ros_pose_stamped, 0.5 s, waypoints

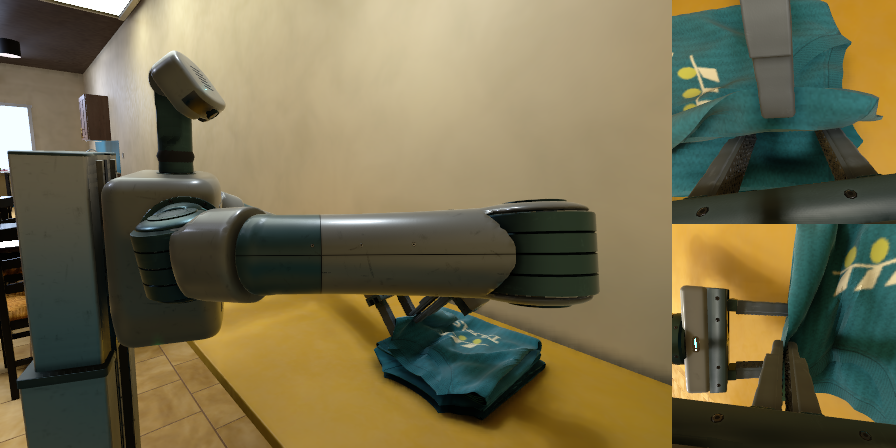R 564 -77 935, -24 60 -77, 29 -71 -64, 4. L 564 -69 862, 29 -54 -79, -89 -46 0, 70. Base. Camera 109 -759 1293, 33 93 -18, 94 -33 3
right_pose: {position: {x: 0.5643, y: -0.0772, z: 0.9354}, orientation: {x: -0.923, y: -0.179, z: 0.063, w: 0.336}}
right_gripper: {position: 0.0044}
left_pose: {position: {x: 0.5636, y: -0.0695, z: 0.8625}, orientation: {x: 0.809, y: -0.490, z: 0.277, w: 0.167}}
left_gripper: {position: 0.0697}
base: {forward: 0.0000, left: 0.0000, turn_left: 0.000}

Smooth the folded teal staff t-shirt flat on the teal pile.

right_pose: {position: {x: 0.5642, y: -0.0773, z: 0.9355}, orientation: {x: -0.923, y: -0.179, z: 0.064, w: 0.336}}
right_gripper: {position: 0.0059}
left_pose: {position: {x: 0.5596, y: -0.0608, z: 0.8760}, orientation: {x: 0.808, y: -0.492, z: 0.277, w: 0.166}}
base: {forward: 0.0001, left: 0.0000, turn_left: 0.000}
